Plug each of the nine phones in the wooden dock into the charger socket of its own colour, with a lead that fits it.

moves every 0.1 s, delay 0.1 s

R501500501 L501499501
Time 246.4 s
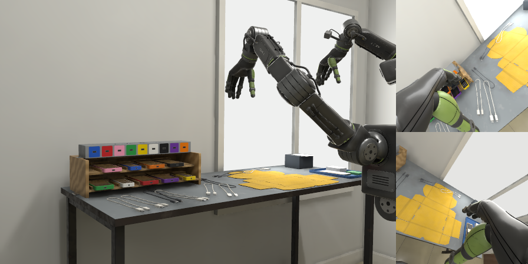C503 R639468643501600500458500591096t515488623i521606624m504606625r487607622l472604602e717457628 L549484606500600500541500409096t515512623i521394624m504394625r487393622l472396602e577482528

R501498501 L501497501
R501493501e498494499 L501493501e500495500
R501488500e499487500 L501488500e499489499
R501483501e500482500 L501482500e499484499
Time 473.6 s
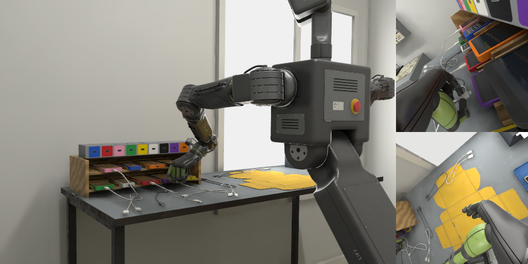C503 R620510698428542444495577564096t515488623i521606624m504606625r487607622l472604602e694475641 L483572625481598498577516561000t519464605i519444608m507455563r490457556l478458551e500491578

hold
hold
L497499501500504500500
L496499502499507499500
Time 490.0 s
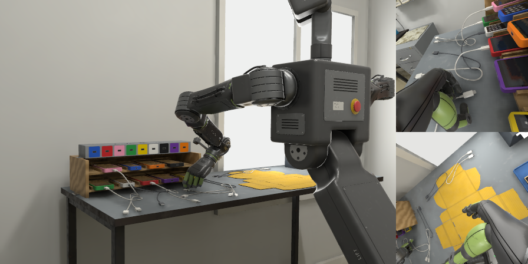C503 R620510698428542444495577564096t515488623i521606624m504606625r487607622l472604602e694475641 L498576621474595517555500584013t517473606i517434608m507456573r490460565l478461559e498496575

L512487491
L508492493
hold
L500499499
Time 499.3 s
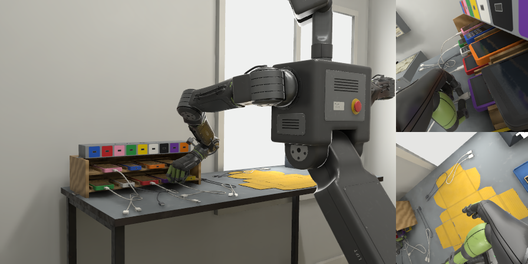C503 R620510698428542444494577564096t515488623i521606624m504606625r487607622l472604602e694475641 L482572627472596506572517567000t516464605i519444607m507455562r490458556l478458551e500495578

L497498504
hold
hold
L497497504t507480490i505521483
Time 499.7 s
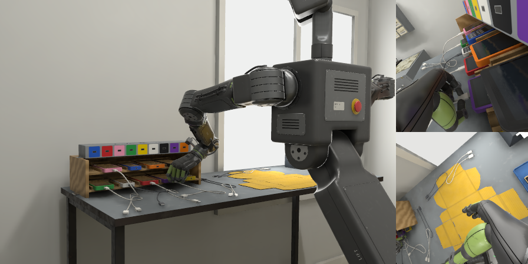C503 R620510698428542444494576564096t515488623i521606624m504606625r487607622l472604602e694474642 L482572628472596505570517569000t515464605i519444607m507455562r490458556l478458551e501495578

L496496504t507479489i505522482
L496496504502501499500i506523481
L497496503503501497500t507479488
L496497503503500496500
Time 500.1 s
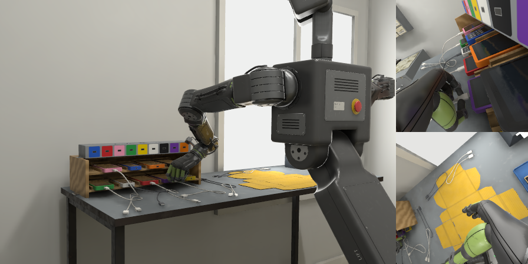C503 R620510698428542444494577564096t515488623i521606624m504606625r487607622l472604602e694474642 L482572628474596507571514569000t515464605i519444607m507455562r490458556l478458551e500495577

L496497504503500497500
L496497504503500498500
hold
L497497505498501503500
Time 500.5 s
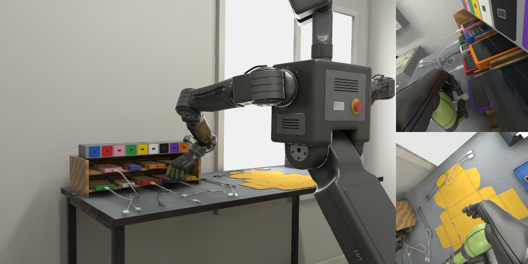C503 R620510698428542444494576564096t515488623i521606624m504606625r487607622l472604602e694474642 L482572628477597509571510569000t515464605i519444607m507455562r490458556l478458551e498494576

L497497505497501506500
L496497504503500498500t508479488
L496498503508500489500
L496497503505500494500
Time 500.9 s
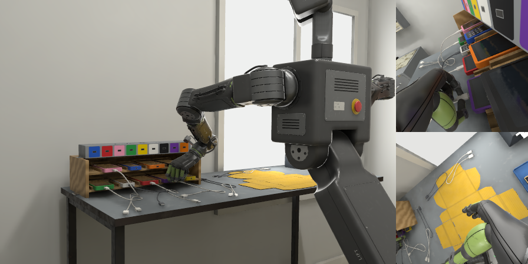C503 R620510698428542444494577564096t515488623i521606624m504606625r487607622l472604602e694475642 L482572628479597510572509569000t516464605i519444607m507455562r490458556l478458551e499494577

L497497504499500503500
L497497504497500505500
L497497504
hold
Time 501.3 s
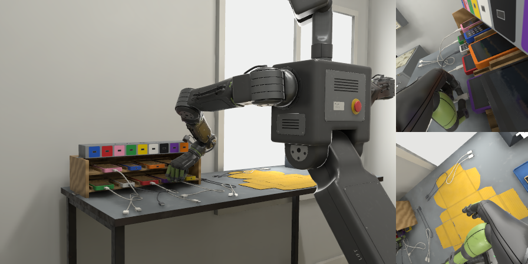C503 R620510698428542444494576564096t515488623i521606624m504606625r487607622l472604602e694475641 L482572628478597509571510569000t516464605i519444607m507455562r490458556l478458551e498494576

hold
L498498501500502501500t507479489i506521483
L499499499499504503500t506481491i505520485
L499499498499505503500t506483492i505519486
